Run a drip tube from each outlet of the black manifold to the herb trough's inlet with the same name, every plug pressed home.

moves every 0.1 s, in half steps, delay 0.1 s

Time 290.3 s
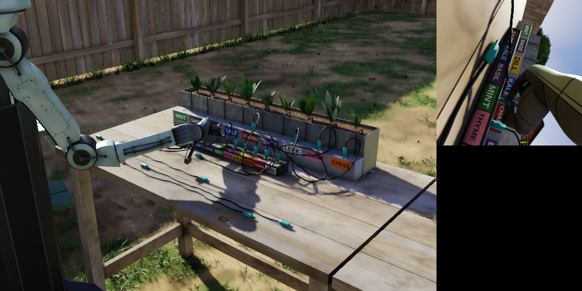C522 R505668691589536529472492596001t521540629i526565632m508555575r486552567e381652630

Rt505525485i505475480
R499504502t505526485
R497514501499500497500
R496526501497500497500
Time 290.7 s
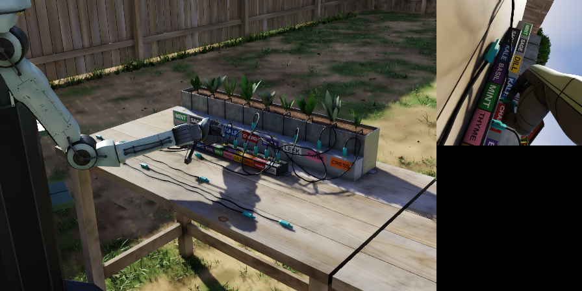C522 R506668691589535529472492596000t521540628i525565631m508555575r486552567e381652630

R496536501
R498540499
R498546499
R498546499t507527485i506474481
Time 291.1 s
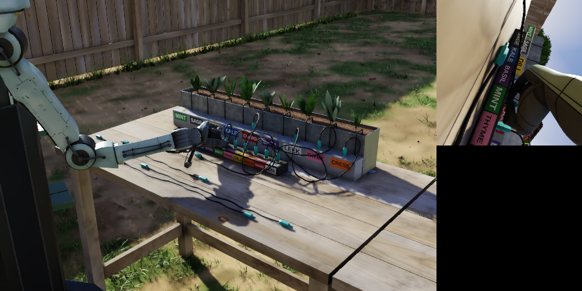C522 R505671691590533529472493596000t518541628i525566632m508555575r486552567e381652630

hold
R499542502
hold
hold
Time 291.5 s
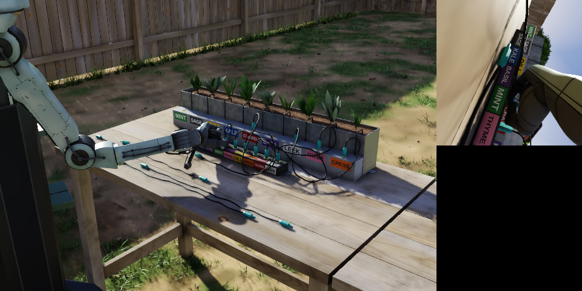C522 R505672691590533529472492596000t515542628i525566632m508555575r486552567e381652630

R499520502t510525486i506474481m500499501
R497502501t509515493i504486489m500499504r501499503
R497500501t506497500i499508496m500498509r501497508
R496500501t504487499i497522498m499501509r500498507
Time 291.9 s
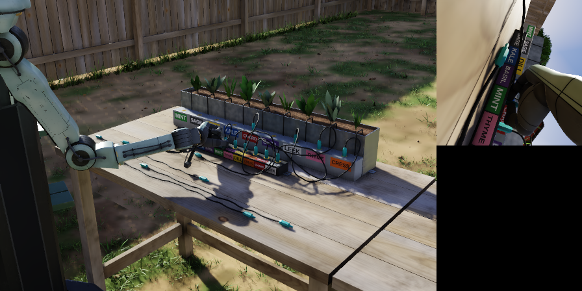C522 R505672691589535529472493596000t517541628i525566632m508553578r486551569e380652629

R491500501t504482502i497524499m499499509r500499507
R490496499t502484502i497521500m500500506r500499506
R483494495t501492501i499506500
R472488489t500498500i500499501r500500502
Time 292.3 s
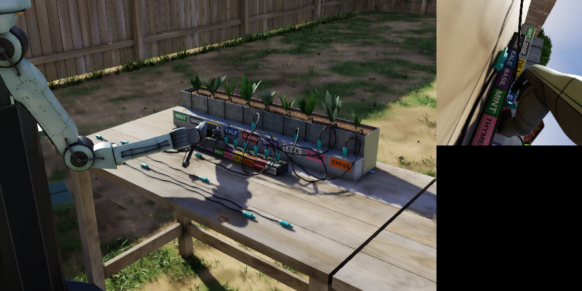C522 R503672691589535529472493596030t522524629i522592630m508553589r487548579e379653629

R457474484
R444460478501502504500
R445456470505512516500
R451458463510522528500
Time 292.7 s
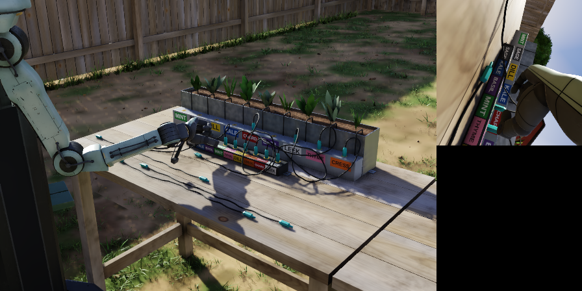C522 R493665686588538527474492596029t522523629i522590631m508553589r487548580e370656627

R462472461513526538500
R474488462514530540500
R482496465516532543500
R482500465518534543500
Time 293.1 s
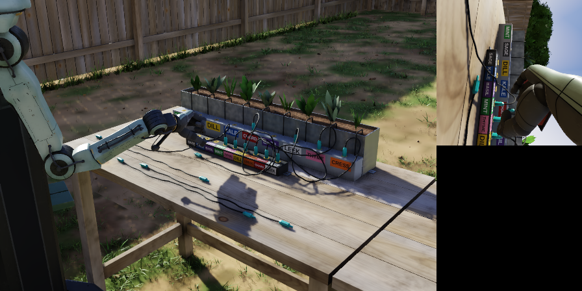C522 R484661677579560515499478598029t522523629i522590631m508553589r487548580e363659626

R484500465518538542500
R483500467518540542500
R485500468518542542500
R487502469521546540500
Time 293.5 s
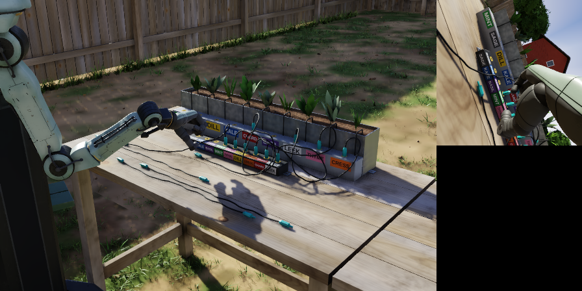C522 R480662669558581504535470589029t522523629i522589631m508553589r487548580e363659625

R487502469521550538500
R488502467521552534500
R490504467521556532500
R491506468523558533500
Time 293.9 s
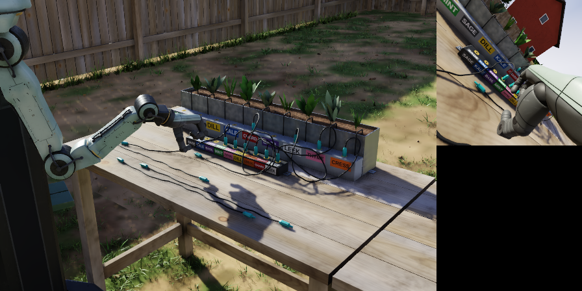C522 R476663662534594501574472562029t522523629i522589631m508553589r487548580e363659626

R495504469522562528500
R495506469522564524500
R495506469521566519500
R497506470520570517500
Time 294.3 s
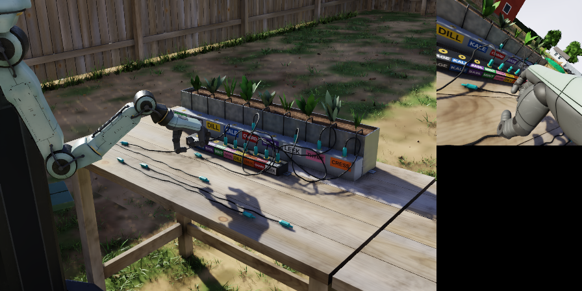C522 R474665655516598507597483515029t522523629i522589631m508553589r487548580e364658627

R499506470519572512500
R500506468519574506500
R500506468518576504500
R497506470517578499500
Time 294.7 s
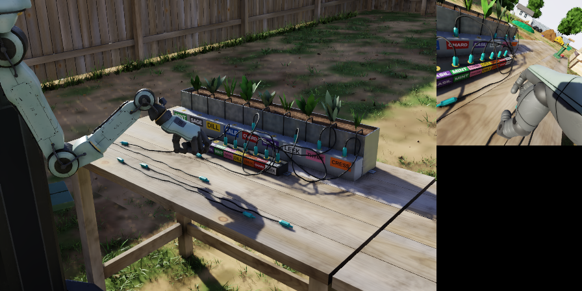C522 R473666648515598515591493458029t522523629i522589631m508553589r487548580e365658628

R497506470514578494500
R497504472512576489500
R496504473511576487500
R493504475510576482500
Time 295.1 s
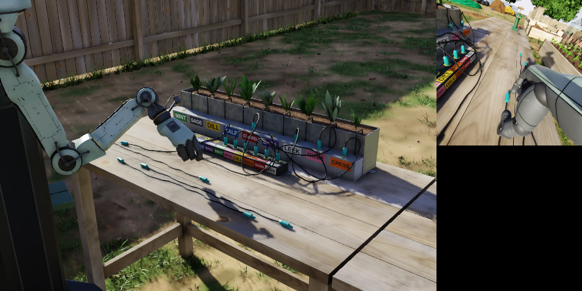C522 R473667641530594514551497414029t522523629i522589631m508553589r487548580e366657631

R493506477509576480500
R494510479506572481500
R499520485503558484500
R503530490502540488500
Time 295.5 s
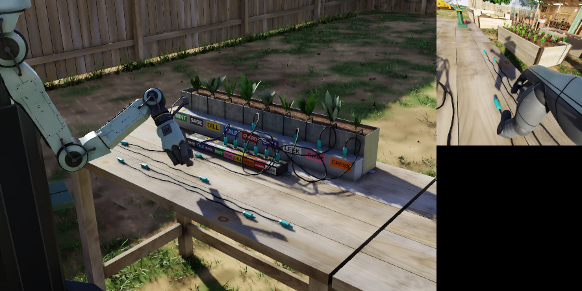C522 R473668635548588498497499400029t522523629i522589631m508553589r487548580e370656635

R508530496500522494500
R507522498
R503512499
hold
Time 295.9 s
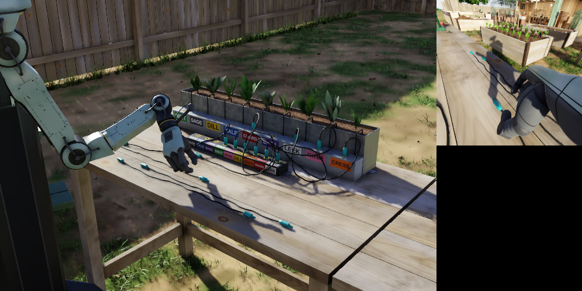C522 R474673633551586490482499402029t522523629i522589631m508553589r487548580e372655637

hold
R528528497
R553556492500498500500t500503500i500497500
R541552490500496500500t501504500i501496500
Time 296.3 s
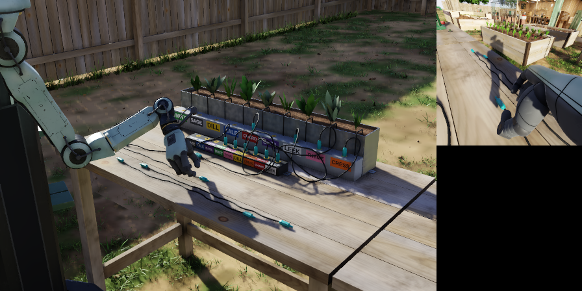C522 R478678633551586491483499401029t522523629i522589631m508553589r487548580e373654637

R520534492i501495500
R504516495t500504500i500495500
R501506498i500495500
Rt499503500i500495500
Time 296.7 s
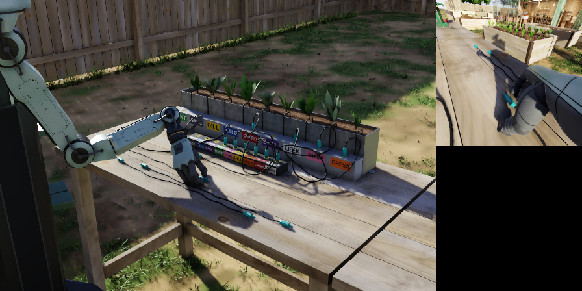C522 R482684631551586492484500401022t523527629i523584631m508553589r487548580e376653636

Rt500503500i501495500
R501506498t500503500i501495500
R499506497500500500500t500503500i501495500
Rt499504500i500495500
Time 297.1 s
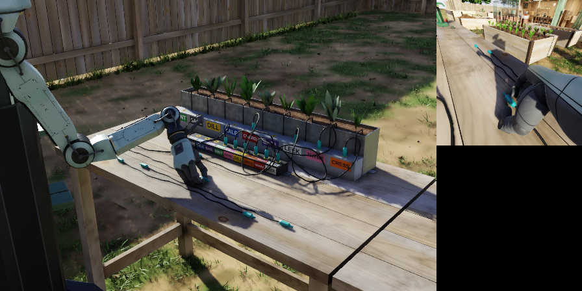C522 R482684631551586492485500401015t523531629i524577631m508553589r487548580e376653636

Rt499504500i500495500
Rt499504500i500495500
R501504498t499504500i501495500
R501502498t499504500i501495500
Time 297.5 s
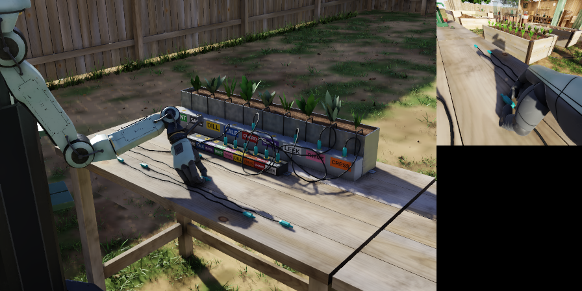C522 R482684631551586492484500401008t523535628i524571631m508553589r487548579e376653636

Rt499500500i500499500
Rt500504499i501496498m500500499r500500499
R498502499t500509497i501492496m500499496r500500496
Rt501512495i502489494
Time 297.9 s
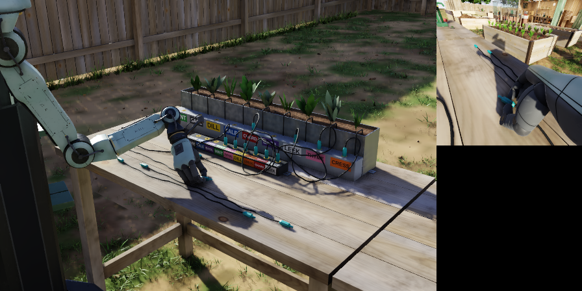C522 R483684631551586492484500401004t523537628i525568630m508553589r487548579e376653636

Rt501511496i502490495m500500496r500500496
Rt501509497i502492496m500500496r500500497
Rt501506498i501494497m500500496r500500497
Rm500500496r500501497
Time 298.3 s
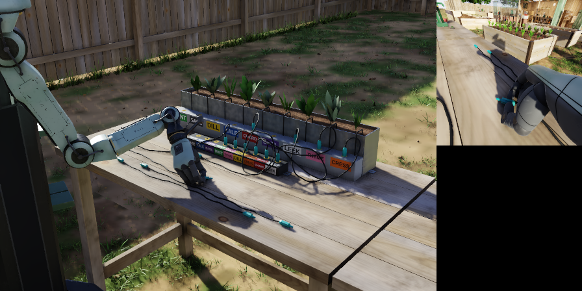C522 R482684631551586492484500401000t522540628i526566630m508552583r487548574e376654636

Rt501507498i500493497m500500496r500501497
R501498498t502512495i502488493m500500496r500501497
R500494500t503519491i504482489m500501497
R500484500t503518491i504483489m500501498r500501498
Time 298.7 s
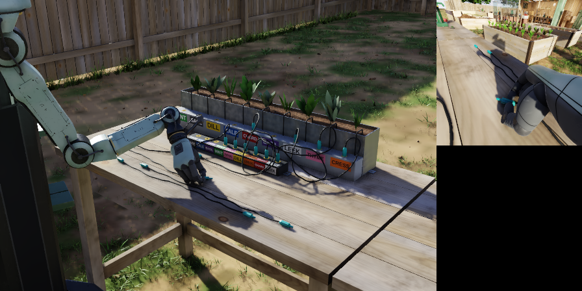C522 R482684631551586492484500401000t522540628i525566630m508552578r487550570e376654636

R500472500t502513494i503487492m500501498r500501498
R495452503493492502500t502509496i502490494m500501497r500501497
R488432505481484507500t502508497i502491495m500501498r500501498
R478414510469474511500t502509496i502490494
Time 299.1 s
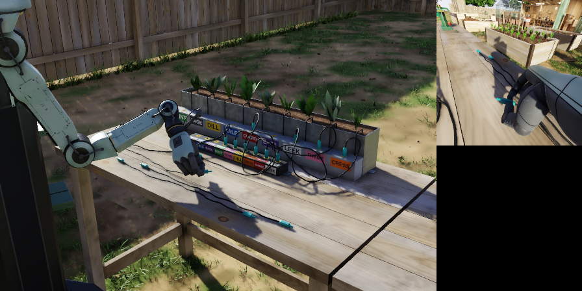C522 R481675631550586490489495401001t522540628i525566631m508554575r487551567e376653637

R469404513459464516500t502512495i503488493m500500501r500501500
R464400514452460518500t502515493i503485491
R460400514450462520500t503517491i502483489r500500501
R455402517451464522500t504520489i500481487
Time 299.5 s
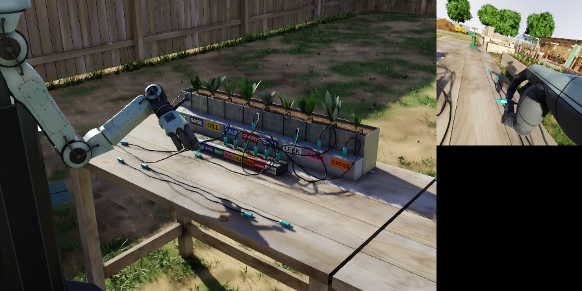C522 R474654634544586475518465408001t521540628i527566631m508554575r487552567e372654639

R450404518452468525500
R448404519452472525500
R450402520454476525500
R450400520455480528500
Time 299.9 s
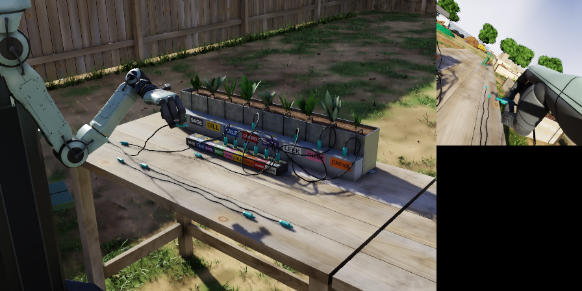C522 R462632637536581454546442433000t521541628i525566631m508554575r487552567e368655641

R452398518457484528500
R453398516460486527500
R455398517464486528500
R457402518466486529500
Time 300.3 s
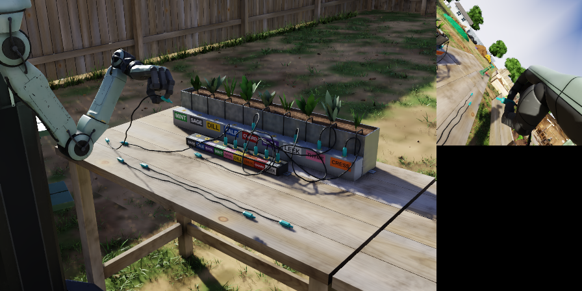C522 R451609640527571435566437460000t521541628i525566631m508554575r487552567e370653649

R471428526465478531500
R490464537463466536500
R514506547461454542500
R535542555462442547500
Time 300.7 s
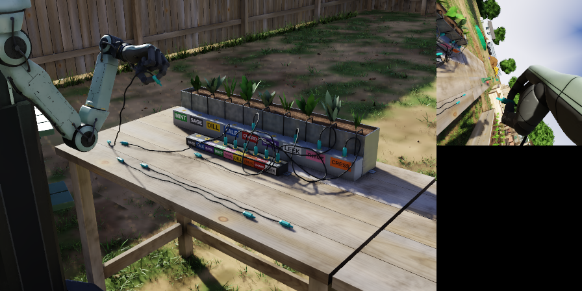C522 R447596646526557422586450493000t521541628i525566631m508554575r487552567e373648658

R546562559464434547500
R548570560466432548500
R545568556468434542500
R542562551470434534500
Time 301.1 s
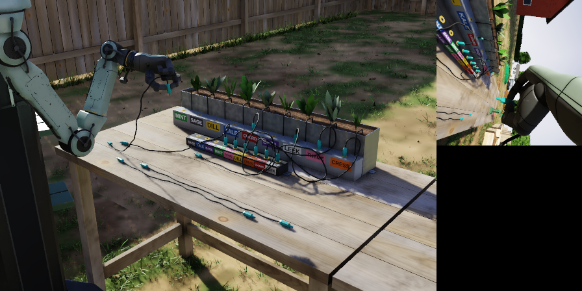C522 R457608660545547425588489546000t521541628i525566631m508554575r487552567e371651654

R541560549476434530500
R540558546481436526500
R539556542487438521500
R538554539493440517500
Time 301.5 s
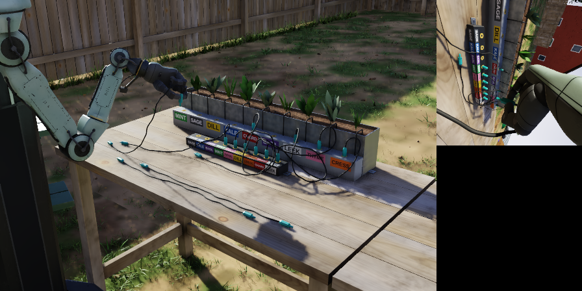C522 R467621671568546443556518581000t521541628i525566631m508554575r487552567e371653648

R538552539500442513500t503522489i504479486
R540552540503444511500
R540552538508448509500
R542554539517452505500
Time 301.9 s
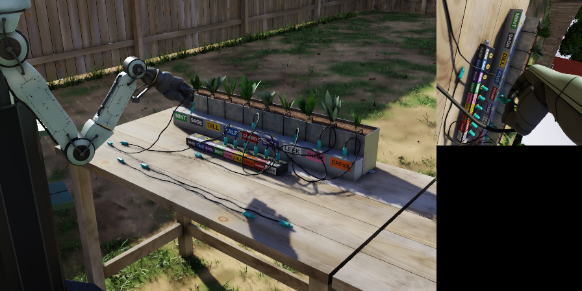C522 R476633682582552475515523596000t521541628i525566631m508554575r487552567e374653641

R543558541522454503500
R545560542525458500500
R547562542530464497500
R545564536528474497500
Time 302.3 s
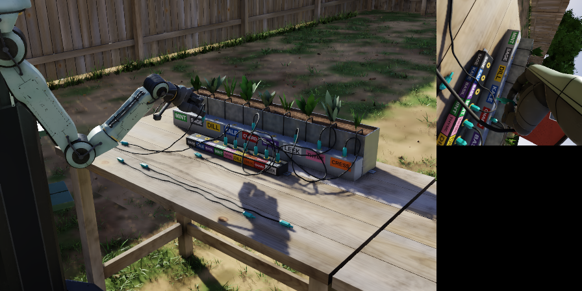C522 R486645693584554511482507598000t521541628i525566631m508554575r487552567e377653635

R545564525522486497500
R535560515513494498500
R522552509506496500500
R514540502
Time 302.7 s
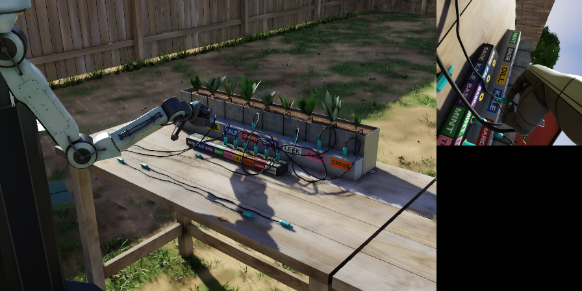C522 R495658700583549526473495596000t521541628i525566631m508554575r487552567e379652633

R506526500t504520490i504480487
R501512498t503516492i503483490m500500499r500501499
R498506499t502512495i502487493m500500498r500501498
Rt502511496i502488494m500500499r500500499
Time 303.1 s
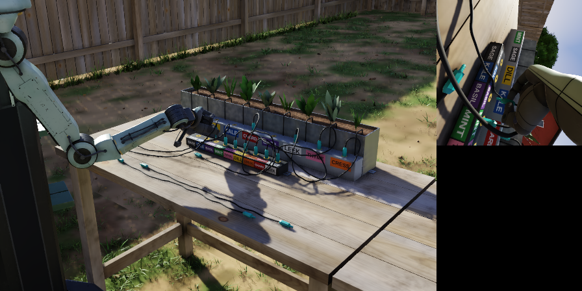C522 R496663700583549527472494596000t521541628i525566631m508554575r487552567e380652633

hold
Rm500500501r500500501
hold
hold
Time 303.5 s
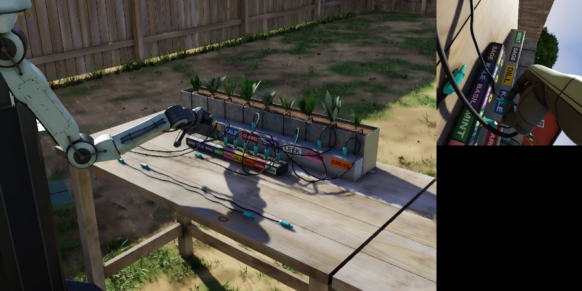C522 R496663700583549527472494596000t521540629i525566632m508554575r487552567e380652633

R499508497502500492500
R497516497506502487500
R497518497505502491500t503513494i503487492m500500501
R498514499501500496500t503512495i503488493
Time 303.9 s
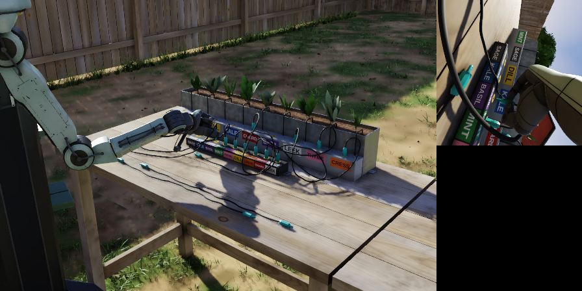C522 R496665700585544528472493596000t521540629i525566632m508554575r487552567e377653632

R500512500
R500510500
R501510498t502513494i498487492
Rt503515493i498485491
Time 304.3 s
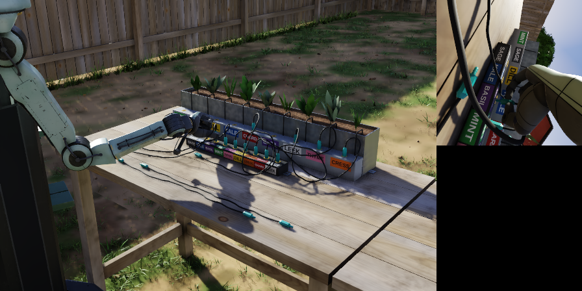C522 R496667700586543528472493596000t521541629i530566632m508554576r487552567e376654632

Rt504517491i499483489
Rt505519490i502481487
Rt504515493i503484490m500500499
Rt504517492i503483489
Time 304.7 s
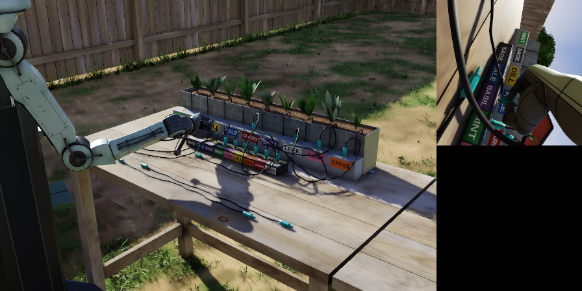C522 R496668699586543528472493596000t520541629i525566632m508554576r487552567e376654632

Rt505521488i504479485
R500504500501500498500t505524486i504476482
R497514497501500496500t506526484i505474480m500500501
R497526497502500494500t506527483i506473479
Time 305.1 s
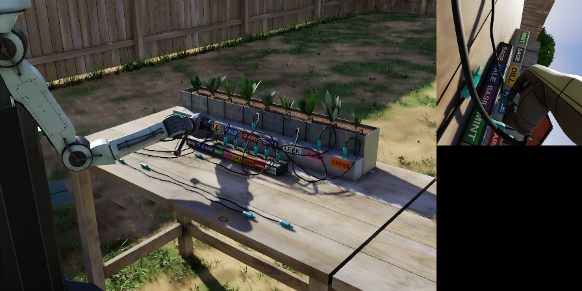C522 R496668699586542528472493596000t520541629i525566632m508554575r487552567e376654632

R496536499
R498540499t507527484
R499548497499498502500
R499550497
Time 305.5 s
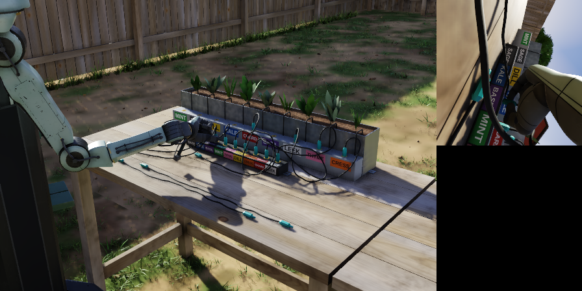C522 R496671699588539529472493596000t518542629i524566633m508554576r487552567e374654631

R496546499
hold
hold
R497520501t510523487i506476482m500499501r500499501
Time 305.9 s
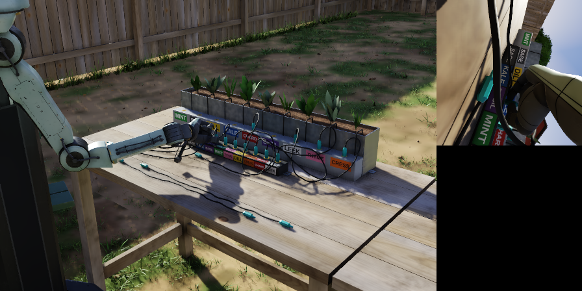C522 R496672699588538529472492596000t516543628i524567633m508554576r487552567e375654631

R497502501t508510496i502491491m500499506r500498505
R497498501t506492500i499511497m500500507r500498508
R496500501500500500500t505487501i498518498m500498508r500497511
R492498499t504484502i498520499m500500503
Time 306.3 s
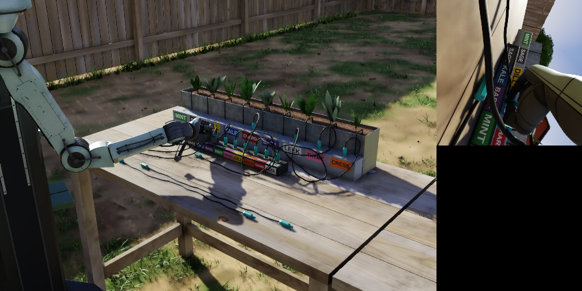C522 R496672699587540529472493596004t521539628i524571630m508553582r487550573e375655631

R490496499i499510500m499500506
R483496495t501497499i500502500
R473490491t500500499m500500504
R458476487
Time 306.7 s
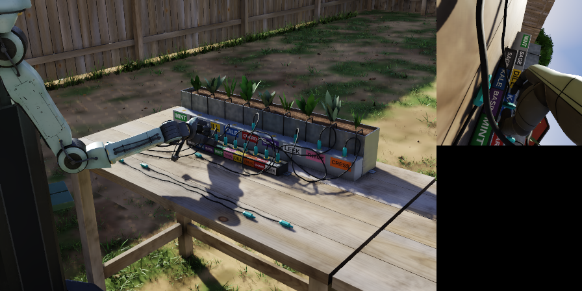C522 R493671699587540529472493596023t523527629i523586630m507553589r487548580e372656631

R442462484501500503500
R428458489505500516500
R418460499510500533500
R417476511514502547500
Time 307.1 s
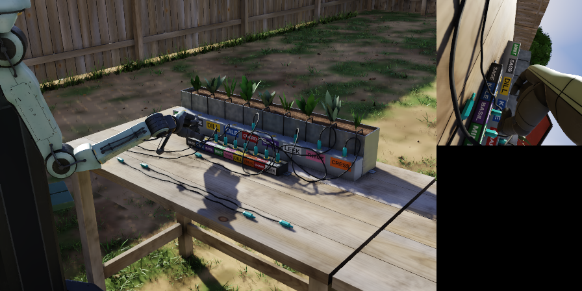C522 R478663696583546530473488595023t523527629i523585630m508553589r487548580e363658628

R420492521515502557500
R421500523513504563500
R421502525510506566500
R418504526510508566500
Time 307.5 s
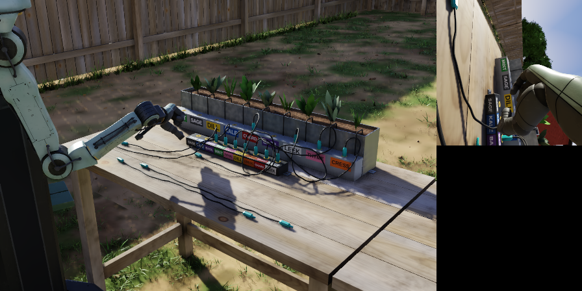C522 R459662700558574534486468594023t523527629i523585630m508553589r487548580e359659628

R420506527508512566500
R420506527504514566500
R420506527499516567500
R419508529498518566500
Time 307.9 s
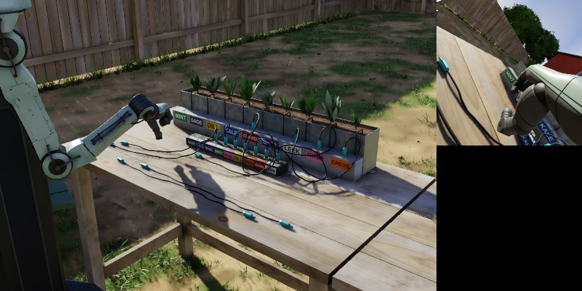C522 R439664706518592534513463592023t523527629i523585630m508553589r487548580e358660629

R417510528496522566500
R417512528492526563500
R417514528491526562500
R427522525491524554500
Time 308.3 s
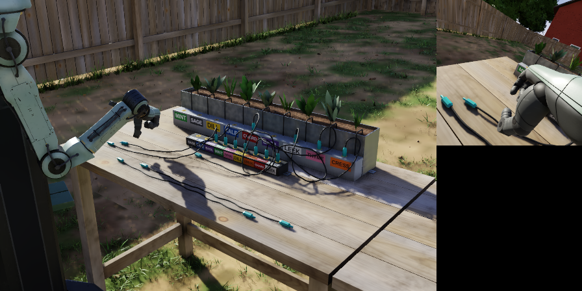C522 R419666712478593530544482588023t523527629i523585630m508553589r487548580e356660631

R440530523492520539500
R460530514495512523500
R480526508499504510500
R493516502
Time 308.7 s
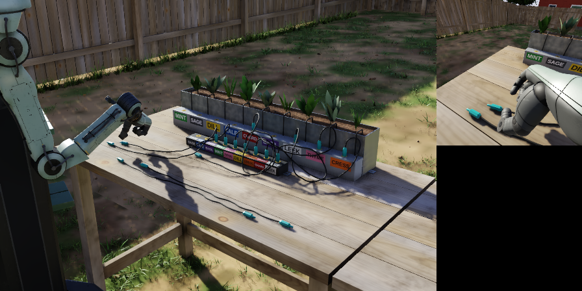C522 R407672716458586529557500582023t523527629i523585630m508553589r487548580e351661630

hold
R500500500
hold
R499502502t500501500i500499500
R488520511500498500500t499504500i500496500
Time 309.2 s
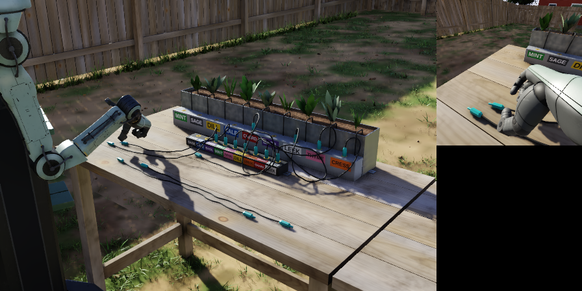C522 R406674717458586529557500582023t523527629i523585630m508553589r487548580e350661629

R474544521500494500500t499505500i500496500
R473548519500492500500i501496500
R482536511500494500500i500496500
R492520506t500502500i500496500
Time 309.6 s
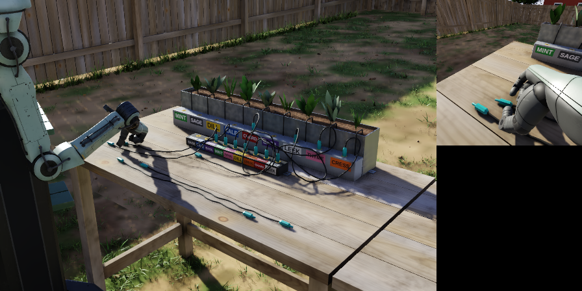C522 R401682720456586527553500585016t522532629i523580630m508553589r487548580e348661628

R497508503t500502500i500496500
Rt500503500i500496500
R500502500t500503500i500496500
Rt500504500i500496500
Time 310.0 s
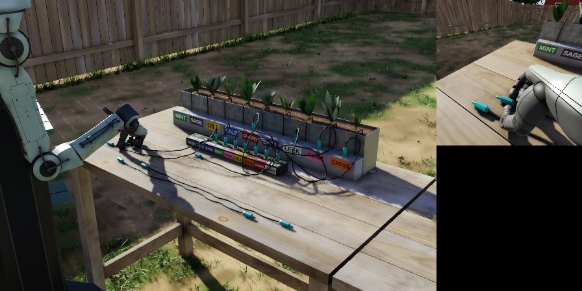C522 R401684721456586527553500585011t522534629i524575630m508553589r487548580e347661628

Ri501495500
R500500500t500503500i501495500
Rt500503500i501495500
Rt499503500i500495500
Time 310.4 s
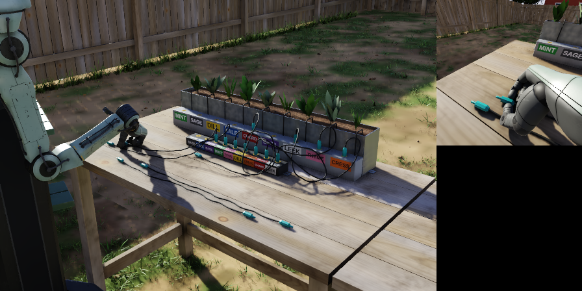C522 R401684720456586527553500585004t523538629i525570630m508553589r487548580e347661628

Rt500503500i500498500
Rt500503499i500497499r500500499
Rt501508497i502492496m500500496r500500497
Rt501512495i502488494r500500496
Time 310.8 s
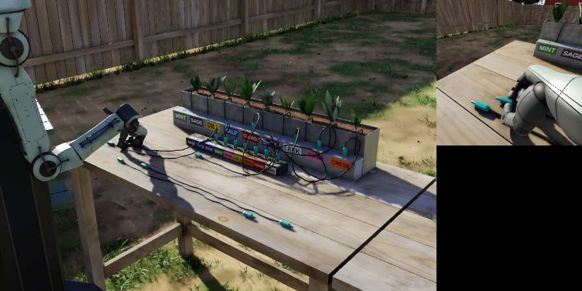C522 R401684721456586527553500585002t523539629i524568631m508553589r487548579e347661628

Rt501508497i502491496m500500496r500500496
Rt500505498i501495498m500500496r500500497
R500498500t501508496i502492496m500500496r500500497
R500494500t501510496i501490495m500500496r500501497
